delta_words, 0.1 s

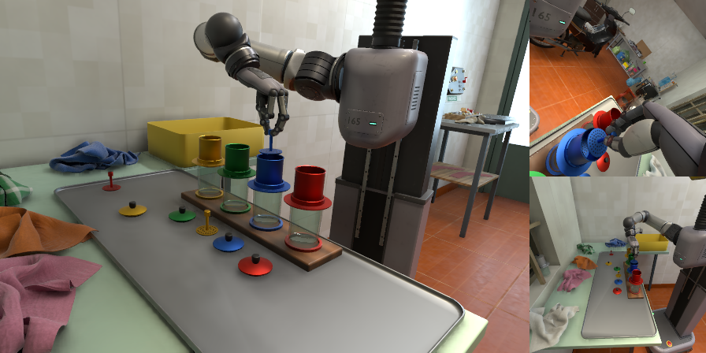R 19 114 657, 8 100 -4, 79 -9 -60, 3, tips 13 31 104, 20 44 105, 5 49 105, -8 36 47. Base. Camera 327, 2 30 95, 100 -6 0

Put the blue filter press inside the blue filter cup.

R down 21 tipaway 1 tipright 1 close 3t501510497i499496499m500494497r500500500 B500500500
